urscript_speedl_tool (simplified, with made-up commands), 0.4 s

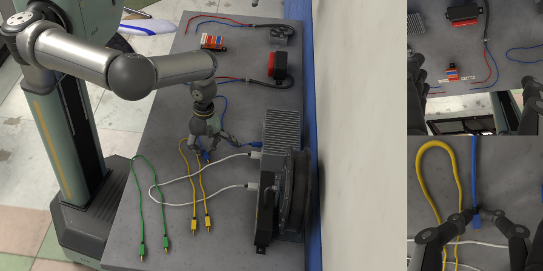R 10 1027 892, 2 99 -10, 94 2 34, 5, tips 0 -11 143, 23 99 132, 0 12 146, -23 104 128. L 189 707 1291, 0 100 0, -35 0 -94, 126, tips 0 76 145, 23 -74 147, 0 -74 147, -23 -74 147. Base. Camera 1899, 1 73 68, 100 -1 0

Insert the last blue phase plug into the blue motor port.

right: speedl(in_tool([-0.128, -0.002, -0.077, -0.10, 0.00, -0.63]), a=5)
right: rq_move(255)
right: set_thumb([0.000, 0.000, 0.000])
right: set_index([0.000, 0.000, 0.000])
right: set_middle([0.000, 0.000, 0.000])
right: set_ring([0.000, 0.000, 0.000])
left: speedl(in_tool([0.000, 0.000, 0.000, 0.00, 0.00, 0.00]), a=5)
left: rq_move(0)
left: set_thumb([0.000, 0.000, 0.000])
left: set_index([0.000, 0.000, 0.000])
left: set_middle([0.000, 0.000, 0.000])
left: set_ring([0.000, 0.000, 0.000])
set_base([0.000, 0.000, 0.000])
